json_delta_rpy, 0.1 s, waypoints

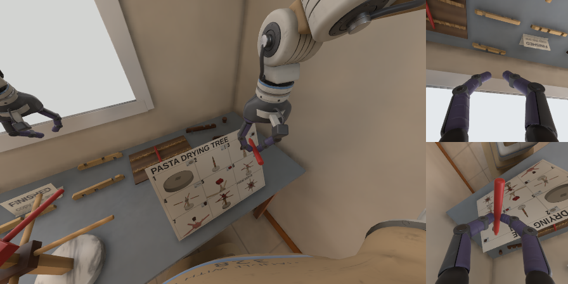R 307 -202 335, 0 -1 -100, 34 94 0, 6, tips 0 -11 145, 0 11 146. L 572 376 316, 32 19 -93, -50 87 1, 20, tips 0 19 146, 0 -18 146. Base. Camera 100 -23 612, 67 -21 -72, -29 -96 0

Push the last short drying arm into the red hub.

{"right": {"position": {"x": -1.6, "y": -2.4, "z": -0.2}, "grip": 0.00, "thumb": {"thumb_x": 0.0, "thumb_y": 18.2, "thumb_z": -9.5}, "index": {"index_x": 0.0, "index_y": -27.0, "index_z": -14.0}}, "left": {"position": {"x": -1.1, "y": -2.5, "z": 1.7}, "rotation": {"roll": -0.3, "pitch": -0.1, "yaw": -0.9}, "grip": 0.15, "thumb": {"thumb_x": 0.0, "thumb_y": -1.3, "thumb_z": -0.4}, "index": {"index_x": 0.0, "index_y": -0.3, "index_z": 0.1}}, "base": {"forward": -3.1, "left": -43.9, "turn_left": -8.9}}
